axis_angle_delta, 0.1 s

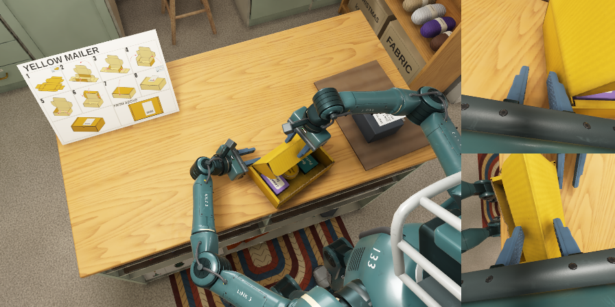R 454 -42 189, 3 25 -97, 100 5 4, 46. L 540 33 43, -9 -87 -48, -100 9 0, 29. Base. Camera 209 344 1139, 32 -21 -92, -55 -84 0

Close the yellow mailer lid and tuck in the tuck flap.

right position: -1.8 0.0 -2.6; rotation: -0.02 -1.00 0.01 7.5; gripper: 4.4
left position: 0.0 0.0 -0.1; rotation: -0.02 0.69 -0.72 0.2; gripper: 3.0
base: 0.0 0.0 0.0
